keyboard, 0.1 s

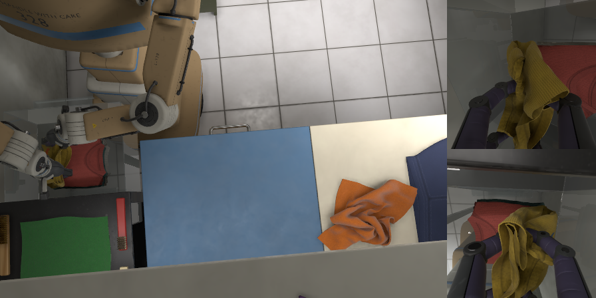R -509 1143 58, -11 99 -12, -99 -12 -8, 3, tips 0 -11 145, 0 9 145. L -519 1142 157, -55 83 -10, 83 55 5, 2, tips 0 12 144, 0 -7 144. Base. Camera 1972, 0 99 12, 100 0 0

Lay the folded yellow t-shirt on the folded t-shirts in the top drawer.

R> d4 f4 w1 k1 x3 L> d4 f4 l1 x2
